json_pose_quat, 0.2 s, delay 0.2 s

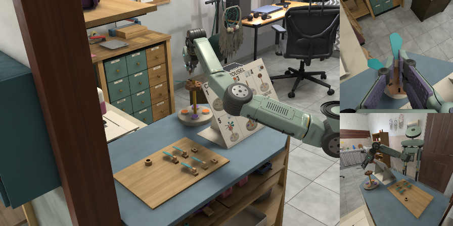R 855 -406 263, 31 -55 -78, -88 -48 0, 7. Base. Camera 397 1174 883, 31 -83 -46, -95 -31 -7
{"arm": {"position": [0.855, -0.406, 0.263], "rotation": [0.169, 0.810, -0.481, 0.289], "gripper": 0.007}, "base": [0.000, 0.000, 0.000]}

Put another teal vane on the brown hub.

{"arm": {"position": [0.848, -0.415, 0.246], "rotation": [0.172, 0.807, -0.485, 0.288], "gripper": 0.000}}
